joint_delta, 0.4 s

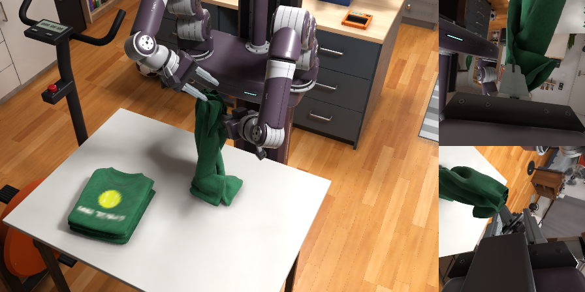R joints -13 32 -12 99 -136 -85 -52, 384 45 1189, -42 62 -67, -60 36 71, 43. L joints 11 37 8 98 -138 -91 27, 371 95 1089, -47 -77 -43, 85 -52 0, 3. Torso joints 744. Base. Camera 1300 578 1984, -63 -35 -69, -47 88 -1

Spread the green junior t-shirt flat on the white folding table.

R544499488467480439504522 L530492496499501487503499
